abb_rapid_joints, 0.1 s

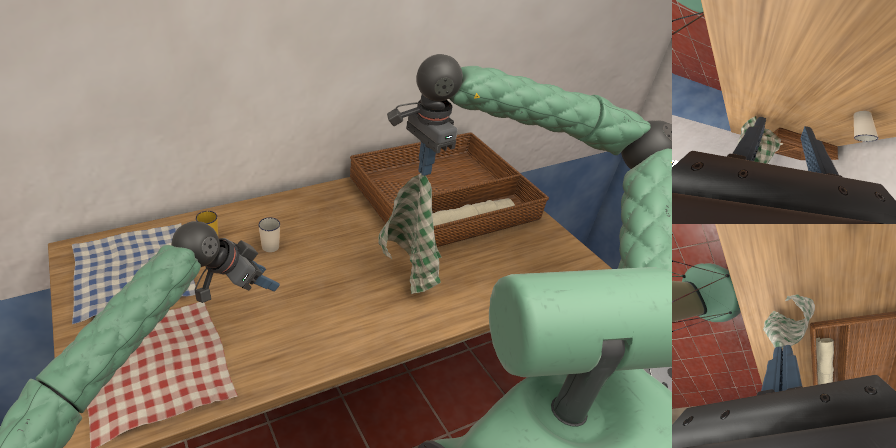R joints 113 50 -84 112 -67 106 -23, 649 -215 365, 0 0 -100, 100 -2 0, 1. L joints 80 60 -72 118 111 -64 -28, 680 156 171, 3 -67 -74, 99 10 -4, 50. Torso joints 532. Base. Camera -130 466 1019, 67 -40 -63, -48 -87 4
T_ROB_R: MoveAbsJ [113.3,50.4,-84.5,112.4,-67.0,105.6,-23.1], vmax, fine, tool0;
T_ROB_R: g_MoveTo 0.8;
T_ROB_L: MoveAbsJ [79.6,59.5,-71.5,118.4,110.6,-64.0,-28.3], vmax, fine, tool0;
T_ROB_L: g_MoveTo 50.2;
Set_torso [531.7];
Set_base [0.0,0.0,0.0];

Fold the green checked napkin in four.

T_ROB_R: MoveAbsJ [116.6,48.6,-86.2,110.3,-64.9,105.6,-23.2], vmax, fine, tool0;
T_ROB_R: g_MoveTo 1.7;
T_ROB_L: MoveAbsJ [77.5,59.9,-69.7,118.3,113.6,-60.7,-32.4], vmax, fine, tool0;
T_ROB_L: g_MoveTo 50.7;
Set_torso [530.9];
